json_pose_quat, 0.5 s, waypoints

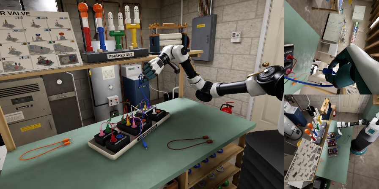R 562 -354 349, 82 -7 -57, 9 100 1, 3, tips 15 33 124, 16 57 126, 7 45 63, -10 43 55, -22 42 51. Base. Camera 587 437 547, -2 -95 -32, -100 4 -6
{"arm": {"position": [0.562, -0.354, 0.349], "rotation": [0.461, 0.040, 0.886, -0.017], "gripper": 0.003, "thumb": [0.015, 0.033, 0.124], "index": [0.016, 0.057, 0.126], "middle": [0.007, 0.045, 0.063], "ring": [-0.010, 0.043, 0.055], "little": [-0.022, 0.042, 0.051]}, "base": [0.000, 0.000, 0.000]}

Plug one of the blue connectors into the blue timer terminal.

{"arm": {"position": [0.589, -0.480, 0.204], "rotation": [0.436, 0.168, 0.873, -0.138], "gripper": 0.000, "thumb": [0.016, 0.046, 0.120], "index": [0.019, 0.043, 0.120], "middle": [0.007, 0.045, 0.064], "ring": [-0.010, 0.043, 0.056], "little": [-0.021, 0.041, 0.051]}}
